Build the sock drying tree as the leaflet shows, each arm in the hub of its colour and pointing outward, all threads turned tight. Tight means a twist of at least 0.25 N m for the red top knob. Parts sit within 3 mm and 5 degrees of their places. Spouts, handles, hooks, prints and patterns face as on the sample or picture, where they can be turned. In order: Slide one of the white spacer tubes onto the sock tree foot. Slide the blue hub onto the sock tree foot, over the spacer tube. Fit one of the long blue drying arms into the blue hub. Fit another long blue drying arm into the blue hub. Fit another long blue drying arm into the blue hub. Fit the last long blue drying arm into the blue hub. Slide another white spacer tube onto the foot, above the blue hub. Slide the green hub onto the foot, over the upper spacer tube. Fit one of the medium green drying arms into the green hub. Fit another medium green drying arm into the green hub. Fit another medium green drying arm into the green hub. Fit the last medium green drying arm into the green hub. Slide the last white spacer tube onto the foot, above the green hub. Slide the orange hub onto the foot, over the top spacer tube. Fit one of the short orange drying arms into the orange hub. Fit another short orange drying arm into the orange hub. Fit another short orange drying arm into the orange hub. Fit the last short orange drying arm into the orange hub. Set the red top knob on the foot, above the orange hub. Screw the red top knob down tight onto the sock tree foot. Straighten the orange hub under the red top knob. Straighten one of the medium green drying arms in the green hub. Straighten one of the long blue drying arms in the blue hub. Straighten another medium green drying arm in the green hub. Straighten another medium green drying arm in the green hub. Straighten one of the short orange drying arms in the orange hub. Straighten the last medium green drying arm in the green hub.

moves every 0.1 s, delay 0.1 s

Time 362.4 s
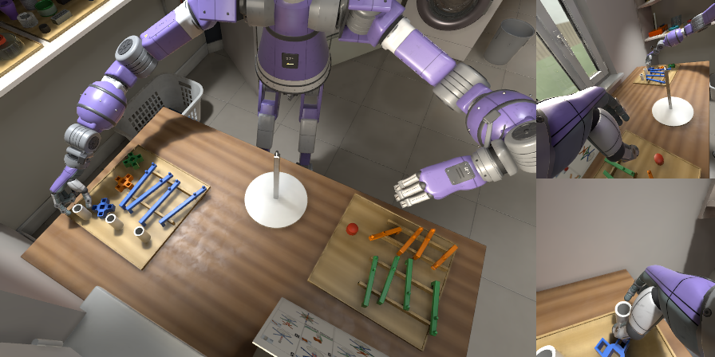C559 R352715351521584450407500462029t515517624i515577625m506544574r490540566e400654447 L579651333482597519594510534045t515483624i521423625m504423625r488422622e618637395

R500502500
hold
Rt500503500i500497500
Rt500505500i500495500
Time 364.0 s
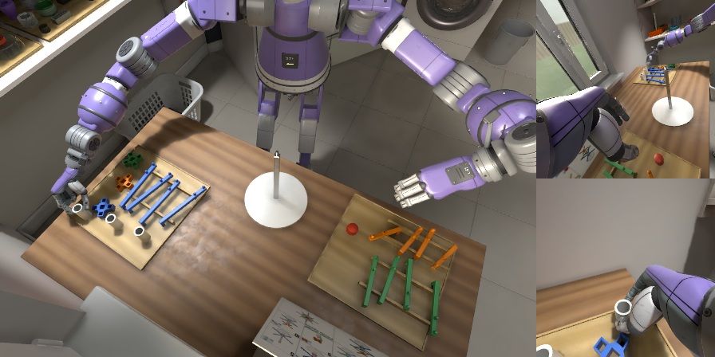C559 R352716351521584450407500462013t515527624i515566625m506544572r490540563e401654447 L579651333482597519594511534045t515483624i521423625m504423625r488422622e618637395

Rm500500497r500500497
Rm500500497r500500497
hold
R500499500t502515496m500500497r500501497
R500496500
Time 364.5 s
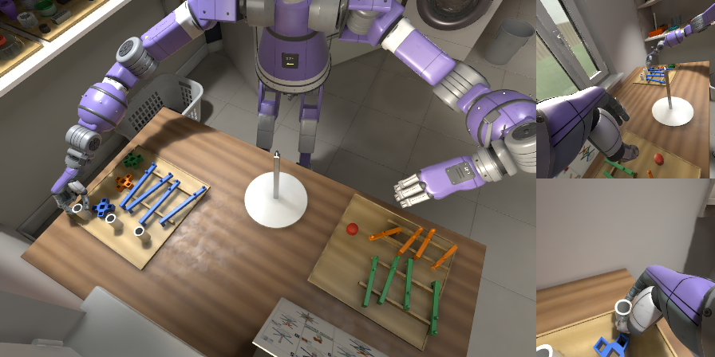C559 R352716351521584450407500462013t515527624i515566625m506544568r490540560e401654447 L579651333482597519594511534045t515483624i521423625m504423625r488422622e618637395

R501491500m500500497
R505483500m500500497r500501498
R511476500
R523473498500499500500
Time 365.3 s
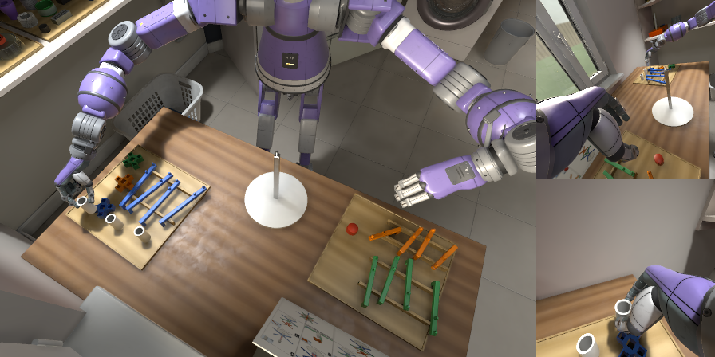C559 R366701350521584450408499461013t515527624i515566625m506545563r490543555e396646456 L579651333482597519594511534045t515483624i521423625m504423625r488422622e618636395

R560474495500492499500
R560474496500489499500
R560475496500486499500
R560476497500483500500
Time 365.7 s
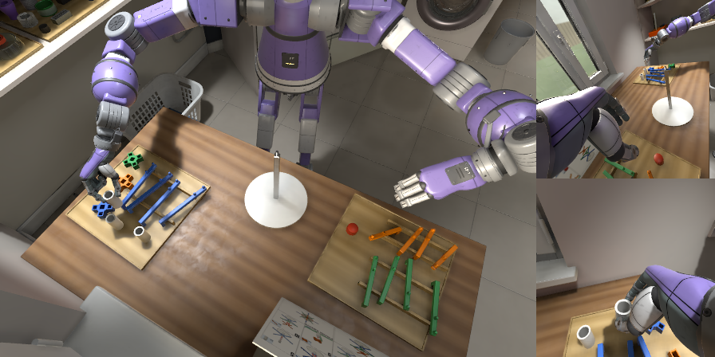C559 R391690349526584452412500452013t515527624i515566625m506545563r489544555e394642460 L579651333482596519594510534045t515483624i521423625m504423625r488422622e618636395

R560475498500480500500
R560475499501478500500e497492496
R559477500501477499500
R560476501500475499500
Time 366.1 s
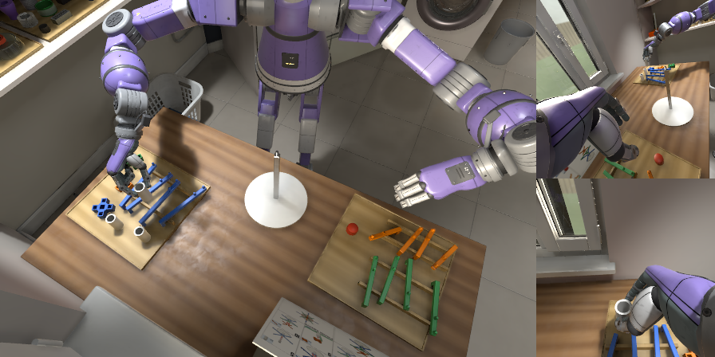C559 R416680350537584461428500431013t515527624i515566625m506545563r489544555e393640459 L579651333482597519594510534045t515483624i521423625m504423625r488422622e618636395

R559476502500474499500
R560476503500473499500
R560476504500473499500
R560476505500474500500
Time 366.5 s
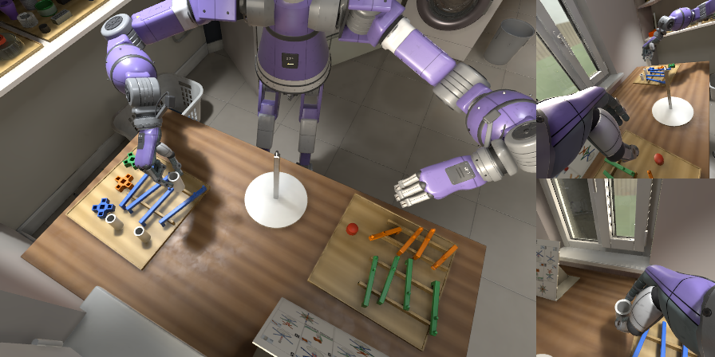C559 R441671352549584477457500410013t515527624i515566625m506545563r489544555e394641453 L579651333482597519594510534045t515483624i521423625m504423625r488422622e618637395

R560475506500476500500
R561475507500478499500
R561475508500479499500
R560474509500482500500
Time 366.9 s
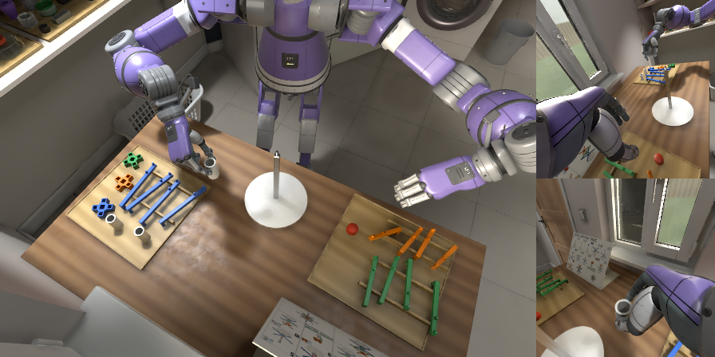C559 R466661357554584495490500401013t515527624i515566625m506545563r489544555e399646440 L579651333482597519594510534045t515483624i521423625m504423625r488422622e618637395

R559474510500484500500
R558475510500487499500e523498455
R555478510500489499500
R543485508500493500500
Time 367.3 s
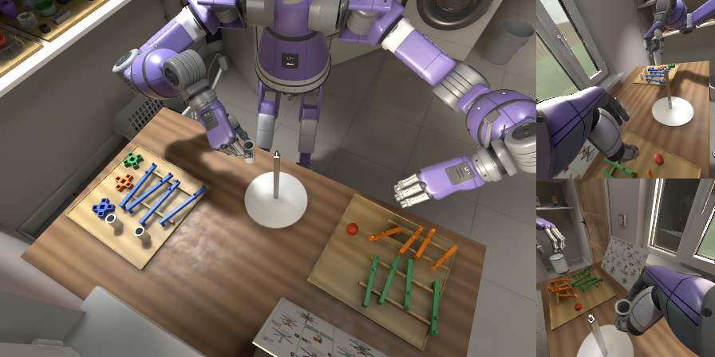C559 R490650362554584507513500401013t515527624i515566625m506545563r489544555e408647422 L579651333482597519594510534045t515483624i521423625m504423625r488422622e618637395

R532492506500495500500
R519499503
R508503501500499499500
hold
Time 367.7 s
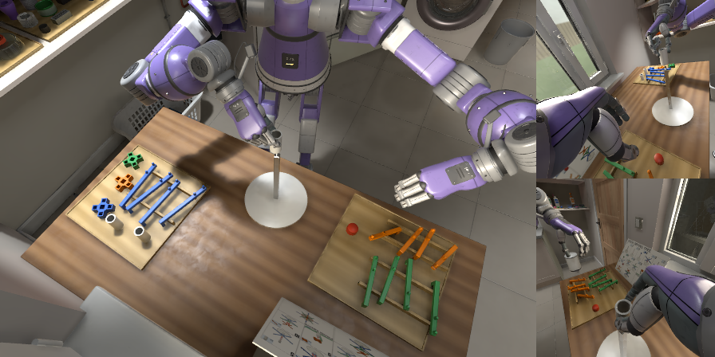C559 R504646365553584511521500402013t515527624i515566625m506545563r489544555e416647412 L579651333482597519594510534045t515483624i521423625m504423625r488422622e618637395

R500502500
hold
R500500500
hold
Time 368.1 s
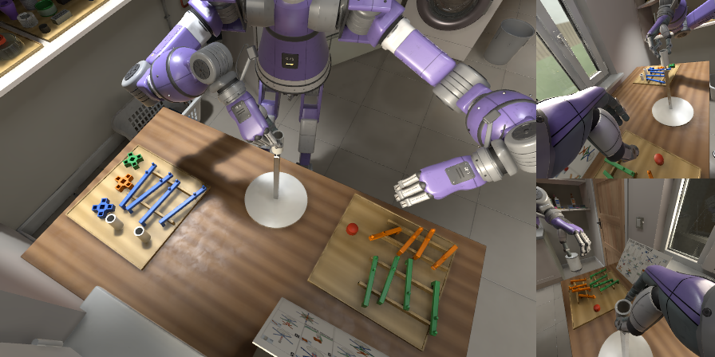C559 R505647365553584512521500402013t515527624i515566625m506545563r489544555e416648412 L579651333482597519594511534045t515483624i521423625m504423625r488422622e618637395

R500501500
R500503500
R499505500500499501500
R499507501
R500510501
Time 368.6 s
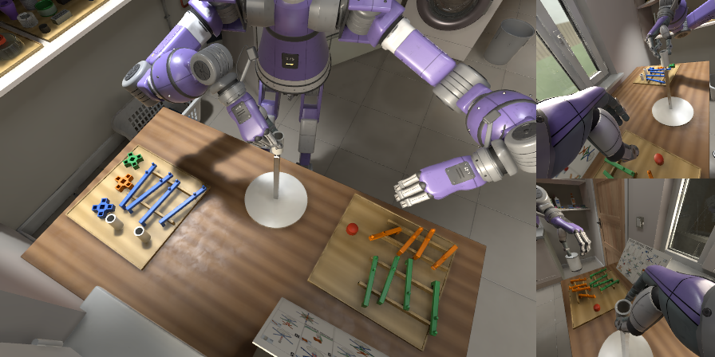C559 R505648365553584512521500402013t515527624i515566625m506545563r489544555e416648413 L579651333482597519594511534045t515483624i521423625m504423625r488422622e618637395

R500512501
R500514500
R500517500
R500524500
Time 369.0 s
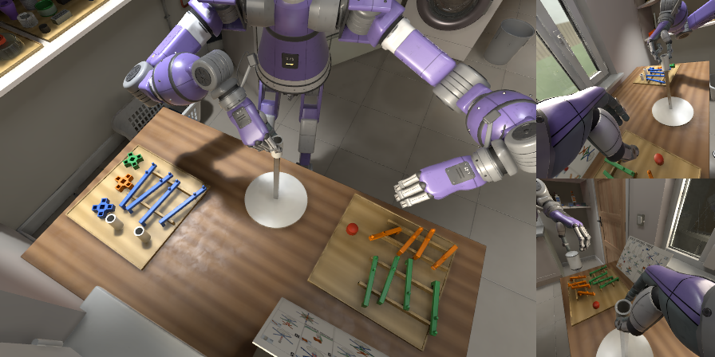C559 R504653366552584512522500402013t515527624i515566625m506545563r489544555e415650415 L579651333482597519594511534045t515483624i521423625m504423625r488422622e618637395

R500530500
R500538500
R500541500
R500543500
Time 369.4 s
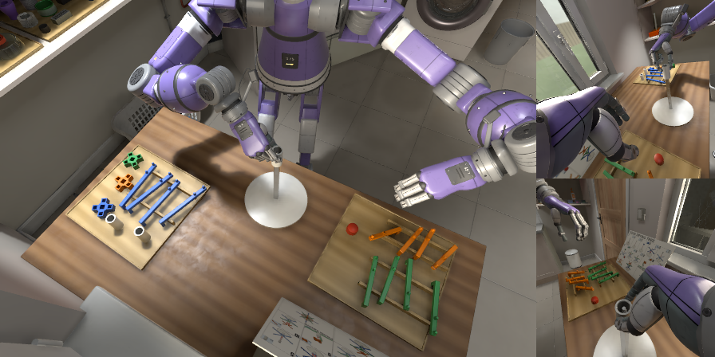C559 R504665365553584512522500402013t515527624i515566625m506545563r489544555e415656420 L579651333482597519594511534045t515483624i521423625m504423625r488422622e618637395

R500542500
R500544500
R500543500
R499544500
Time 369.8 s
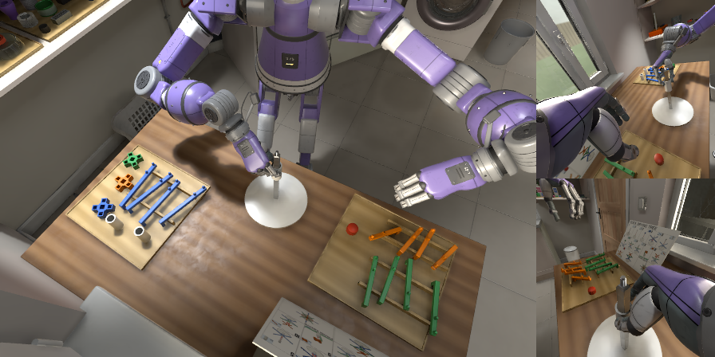C559 R505682365553584512522500402013t515527624i515566625m506545563r489544555e415664427 L579651333482597519594511534045t515483624i521423625m504423625r488422622e618637395

R500542500e503511513
R500542500e504510512
R500540500e505511510
R500535500e505510509
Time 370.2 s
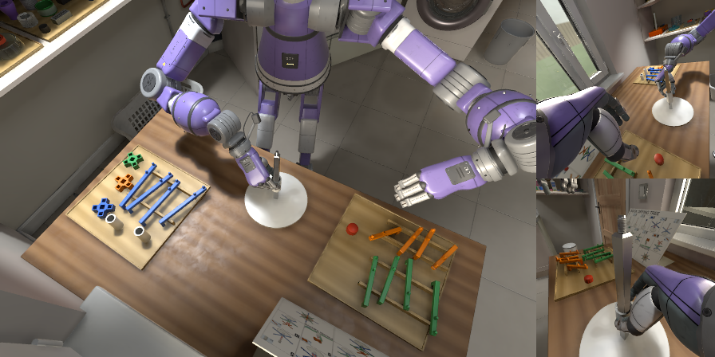C559 R504700365553584512522500402013t515527624i515566625m506545563r489544555e417669432 L579651333482597519594511534045t515483624i521423625m504423625r488422622e618636395

R500528501
R500517500
R500509500
R500503500
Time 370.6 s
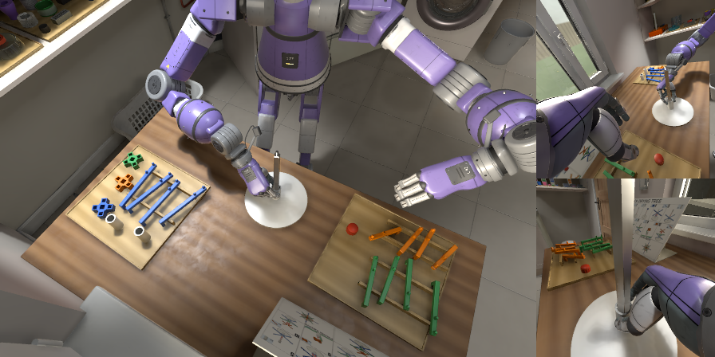C559 R504712366553584512522500402013t515527624i515566625m506545563r489544555e419672435 L579651333482597519594511534045t515483624i521423625m504423625r488422622e618636395

R500501500
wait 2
Rt500507498i501492498
Rt499500500i500500501
Rt500499500i500501500
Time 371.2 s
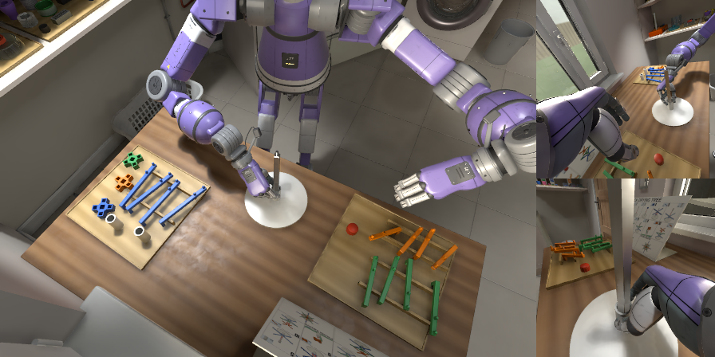C559 R504713365553584512522500402015t515526624i515567626m506545563r489544555e419672435 L579651333482597519594511534045t515483624i521423625m504423625r488422622e618636395

Rt500499500i500502500
Rt500498500i500502499
Rt500498500i500503500
Rt500492500i500508500m500499504r500498504
Rt500493500m500498507r500499505
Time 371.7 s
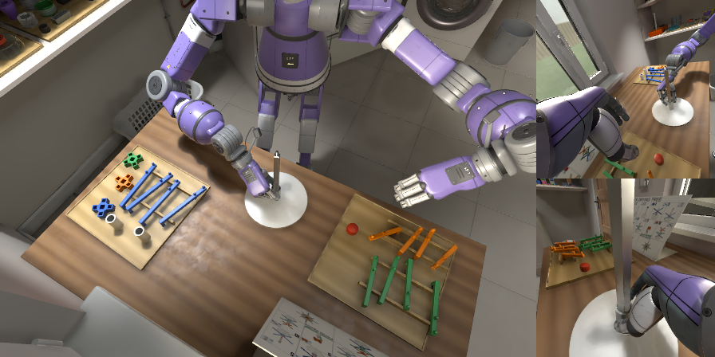C559 R504713365553584512522500402019t515524624i515570625m506545563r489544555e419672435 L579651333482597519594511534045t515483624i521423625m504423625r488422622e618636395

Rt500495500m500498507r500499505
Rm500500506r500499506
Rm500500505
Rr501499504
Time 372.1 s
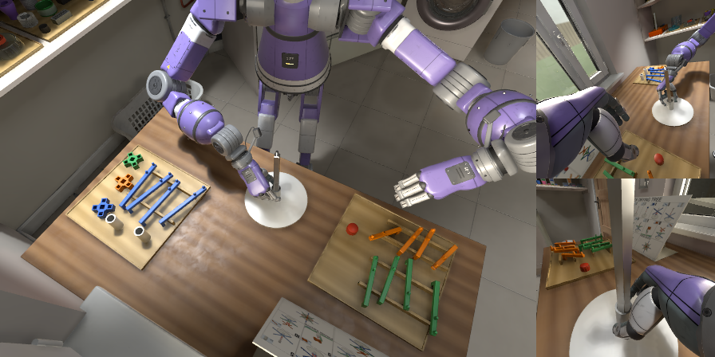C559 R504713365553584512522500402027t515518624i515576625m506543571r489541562e419672435 L579651333482597519594511534045t515483624i521423625m504423625r488422622e618636395

R498498500m500500502r501499503
R496496499
R491491498
R485487497
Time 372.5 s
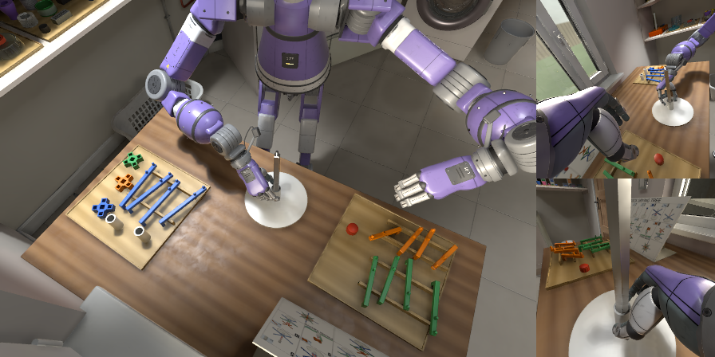C559 R503712365553584512522500402027t515517624i515576626m506543574r490540566e418672435 L579651333482597519594511534045t515483624i521423625m504423625r488422622e618636395

R478485497
R470485497
R461488498500501500500t500497500i500503500
R452492499500502500500
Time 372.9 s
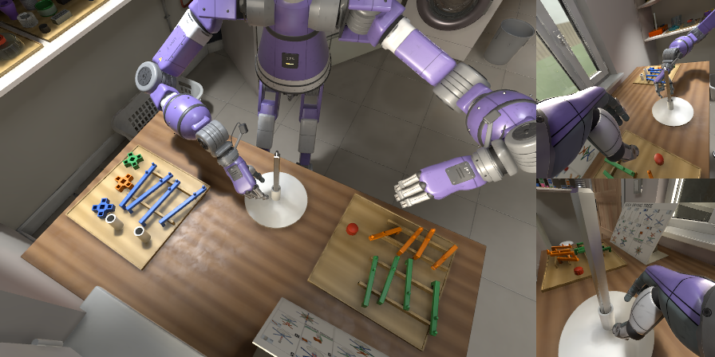C559 R493706364553584512522500402027t515517624i515576626m506543574r490540566e412666437 L579651333482597519593511534045t515483624i521423625m504423625r488422622e618636395

R444497501500503500500t500498500i500502500
R437500503500503500500
R434502503500503500500
R434502503500504500500
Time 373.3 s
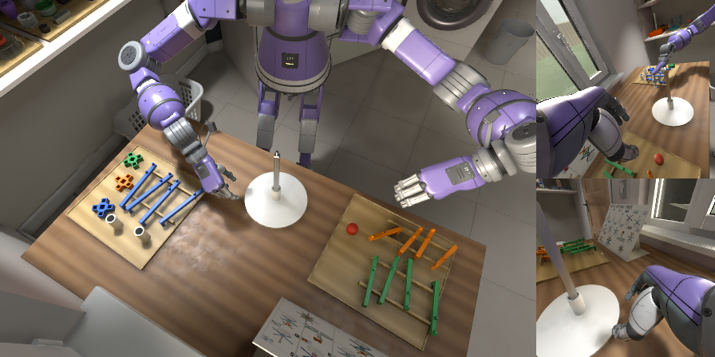C559 R466705363553584509517500402031t515515624i515579625m506543574r490540566e400653447 L579651333482596519593511534045t515483624i521423625m504423625r488422622e618636395

R435503504501505500500
R433502504500505500500
R434503504500506500500
R434503504500507500500
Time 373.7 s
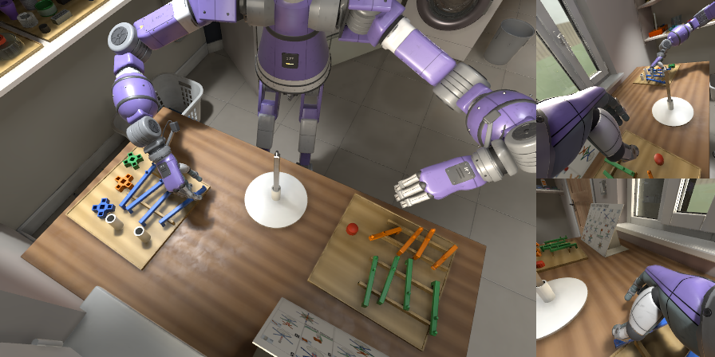C559 R439706364554584505510500400031t515515624i515579625m506543574r490540566e396645455 L579651333482597519593511534045t515483624i521423625m504423625r488422622e618636395

R433504505500509500500e496490510
R435504505500510500500e497492507
R433504505500512500500e498495505
R436506506501513500500
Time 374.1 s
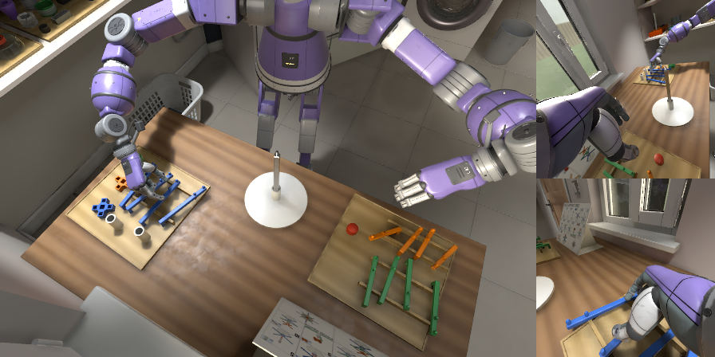C559 R415707364554584499498500400031t515515624i515579625m506543574r490540566e394643458 L579651333482597519593511534045t515483624i521423625m504423625r488422622e618636395

R436506506500516500500
R435507507500519500500
R435508507500522501500
R436508508501524501500
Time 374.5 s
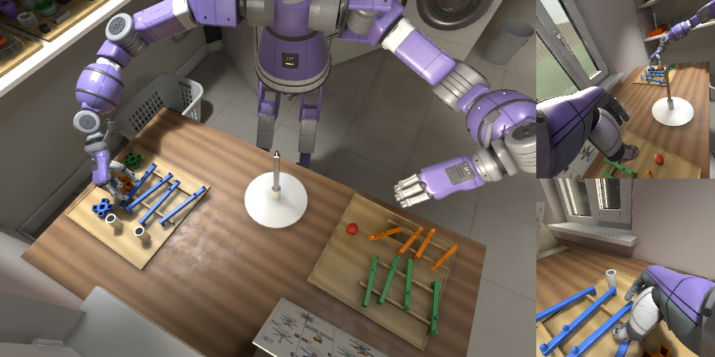C559 R388709365553584486474500403031t515515624i515579625m506543574r490540566e394643459 L579651333482597519593511534045t515483624i521423625m504423625r488422622e618636395

R439507508500525500500
R445507507500524500500
R455506505500521501500
R468504503500516501500
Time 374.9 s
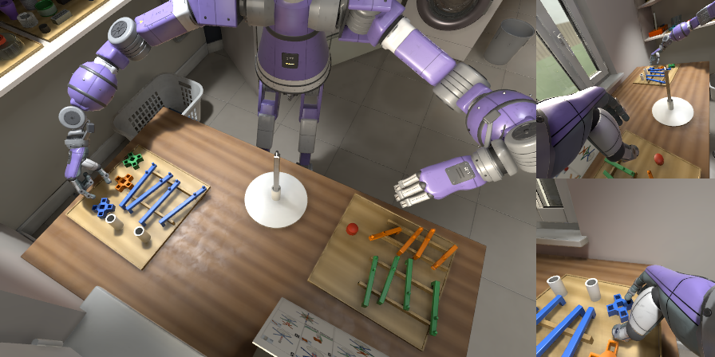C559 R363712367545584469443501418031t515515624i515579625m506543574r490540566e395646458 L579651333482597519594511534045t515483624i521423625m504423625r488422622e618636395

R482502501500510501500
R493501500e499497498
hold
hold
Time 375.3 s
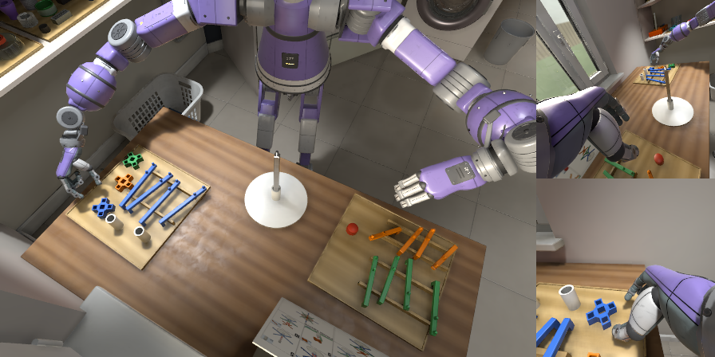C559 R356713367541584464434500425031t515515624i515579625m506543574r490540566e396646456 L579651333482597519594511534045t515483624i521423625m504423625r488422622e618636395

hold
R503501496
R507502490
R514505482
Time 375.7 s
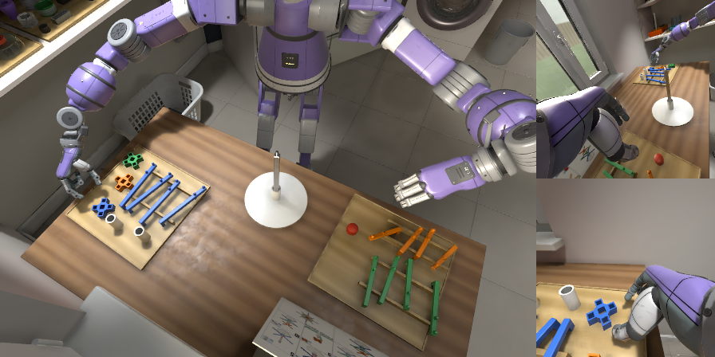C559 R357713366541584464434500425031t515515624i515579625m506543574r490540566e396646456 L579651333482597519594511534045t515483624i521423625m504423625r488422622e618636395

R517507477
R517511478
R513515482
R507518490
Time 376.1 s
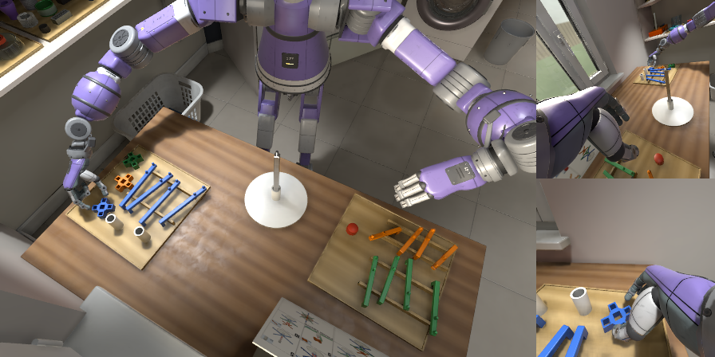C559 R364717358541584464434500425031t515515624i515579625m506543574r490540566e397648452 L579651333482597519594510534045t515483624i521423625m504423625r488422622e618636395

R503518496
R500513499
R500509500
hold
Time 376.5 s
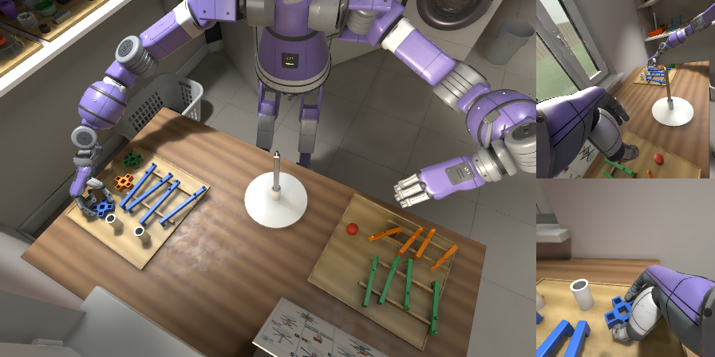C559 R365723356541584464434500425031t515515624i515579625m506543574r490540566e400653447 L579651333482597519594511534045t515483624i521423625m504423625r488422622e618636395

hold
hold
Rt500506500i500495500
hold
Ri500495500
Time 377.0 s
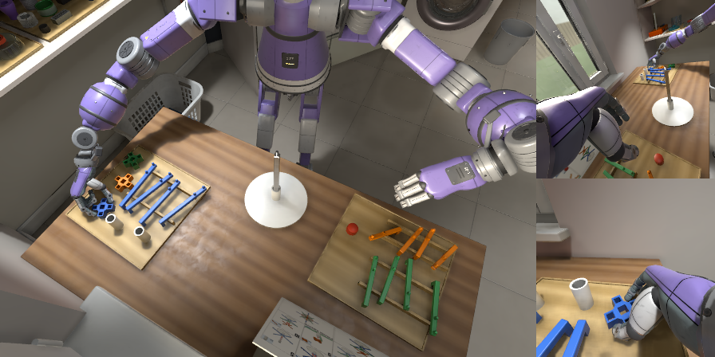C559 R365724356541584464434500425027t515518624i515576626m506543574r490540566e401654447 L579651333482597519594511534045t515483624i521423625m504423625r488422622e618636395

Rt500504500i500494500
Rt500504500i500494500
Ri500494500
Rt500504500i500494500
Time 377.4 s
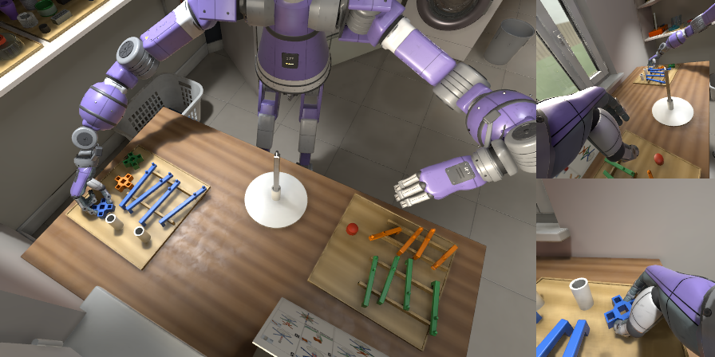C559 R365724356541584464434500425019t515523624i515570626m506543574r490540566e401654447 L579651333482597519594511534045t515483624i521423625m504423625r488422622e618636395

Rt500502499i500496499
Rt501508498i501492498m500500498r500500498
Rt501514497i502487496m500500497r500500497
Rt501515497i502486496m500500497
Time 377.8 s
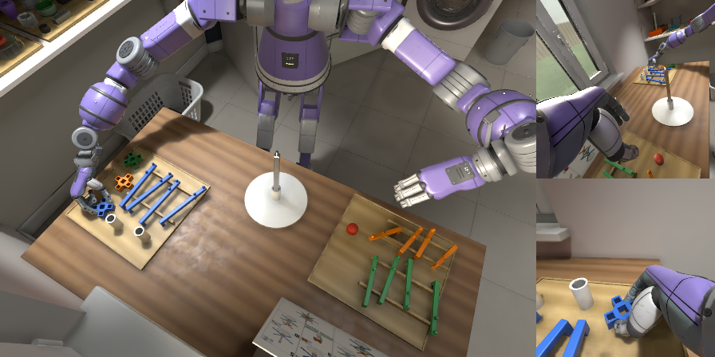C559 R365724356541584464434500425017t515523624i515568625m506543573r490540565e401654447 L579651333482597519594511534045t515483624i521423625m504423625r488422622e618636395

Rt501515497i502486496m500500497r500500497
Rm500500497r500500497
Rm500500497
Rm500500497r500500497
R500498500
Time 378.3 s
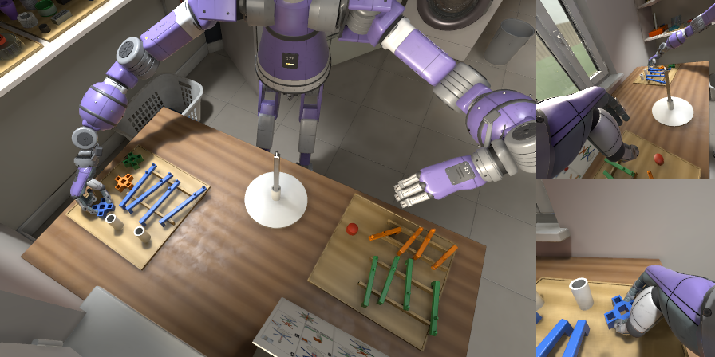C559 R365724356541584464434500425016t515524624i515567625m507544568r490540561e401654447 L579651333482597519594511534045t515483624i521423625m504423625r488422622e618636395

R500494500m500500497r500501497
R502487501500499500500
R507479500500496500500
R516473500500491499500m500501498r499501498
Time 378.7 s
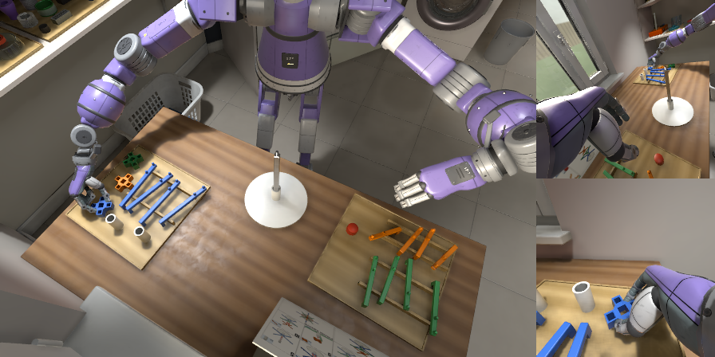C559 R366720356541584465435500424016t515524624i515567625m507544565r490541558e399652448 L579651333482597519594511534045t515483624i521423625m504423625r488422622e618636395

R528470500500485499500
R540470500500479500500e491479513
R551470499500474500500
R557470499500472500500
